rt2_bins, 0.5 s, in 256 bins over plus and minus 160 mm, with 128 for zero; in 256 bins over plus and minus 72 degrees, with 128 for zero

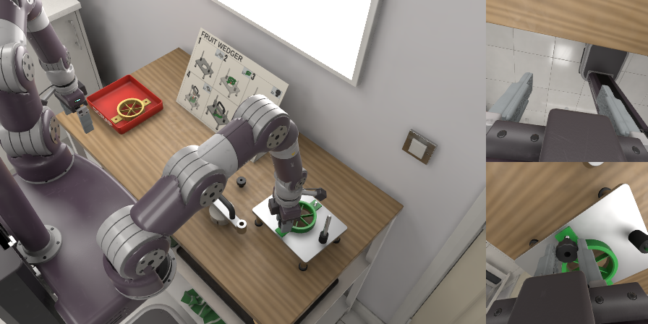R 472 -220 1024, 0 0 -100, 50 86 0, 30. L 239 398 1155, 0 1 -100, 0 -100 -1, 94. Base. Camera -87 -612 2129, 44 44 -78, 71 -70 0

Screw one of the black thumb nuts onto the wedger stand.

0 128 128 124 128 128 118 255 128 128 128 128 128 128 0 128 128 128
